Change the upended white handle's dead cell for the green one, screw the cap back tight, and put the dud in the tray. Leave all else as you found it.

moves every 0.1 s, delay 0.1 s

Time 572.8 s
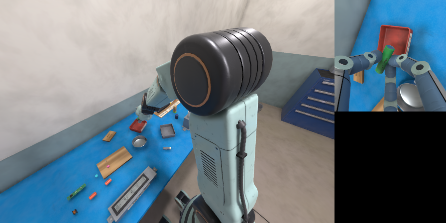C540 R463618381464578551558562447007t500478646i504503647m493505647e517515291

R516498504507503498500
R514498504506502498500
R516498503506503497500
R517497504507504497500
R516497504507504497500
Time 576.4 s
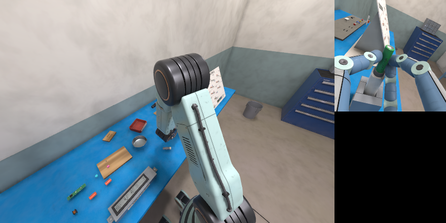C540 R539610389565501576575512435007t500478646i504503647m493505647e508528313

hold
hold
R500502500
R500504500
R500504500
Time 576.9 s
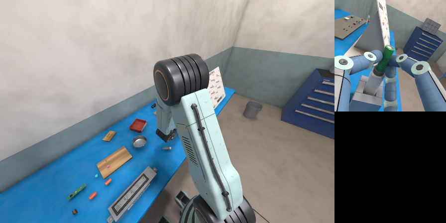C540 R539610389565501576575512435007t500478646i504503647m493505647e508528313

R500503500
R500502500
R500502500
hold
hold
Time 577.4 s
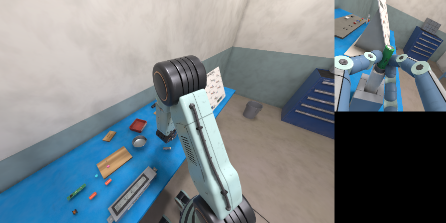C540 R539612389565501576575512435007t500478646i504503647m493505646e507529315

hold
Rt500506498i493496496m507496496
Rt500501500i499500500m501500500
Rt500498500i502501500m498501500
Rt500496500i503502500m496502500
Rt500490499i513507499m486507499
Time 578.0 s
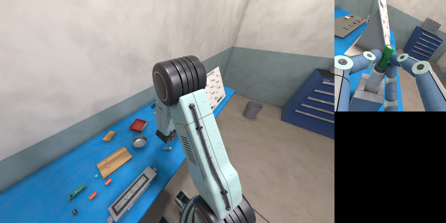C540 R539612389565501576575512435011t500476647i506504647m492506647e507529315

Rt500485500i519511500m481509500
Rt500492500i517510500m480509500
Rt500501500m490504500
Rt500506500m497501500
Rm501500500
